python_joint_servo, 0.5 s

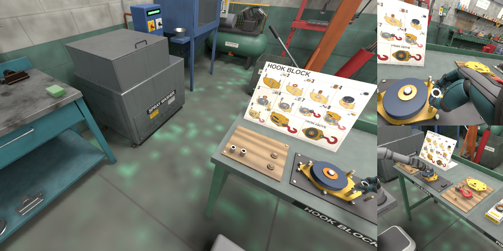R joints 90 6 61 117 44 26 -22, 492 -142 96, 27 43 -86, 84 -54 0, 14, tips 13 24 104, 21 50 106, 6 51 105. Torso joints 465. Base. Camera 9 202 571, 61 38 -69, 53 -85 0
arm.servo_j([1.571, 0.105, 1.065, 2.036, 0.759, 0.453, -0.381])
arm.gripper.move(0.014)
arm.move_thumb(0.013, 0.024, 0.104)
arm.move_index(0.021, 0.050, 0.106)
arm.move_middle(0.006, 0.051, 0.105)
torso.move(0.465)
base.move(0.000, 0.000, 0.000)

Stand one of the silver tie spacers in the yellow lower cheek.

arm.servo_j([1.517, 0.142, 1.041, 2.052, 0.667, 0.381, -0.335])
arm.gripper.move(0.001)
arm.move_thumb(0.014, 0.034, 0.101)
arm.move_index(0.019, 0.041, 0.103)
arm.move_middle(0.005, 0.048, 0.104)
